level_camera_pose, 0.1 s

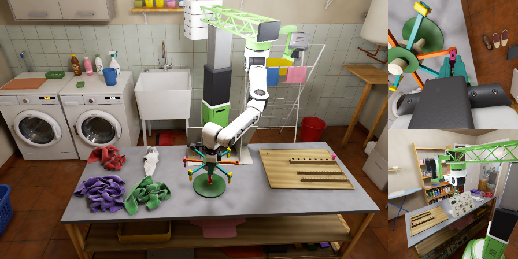R 82 826 871, 0 100 0, -8 0 -100, 11. Base. Camera 1074, 0 56 83, 100 0 0
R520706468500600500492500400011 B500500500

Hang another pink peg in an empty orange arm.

R520708468500600500492500400000
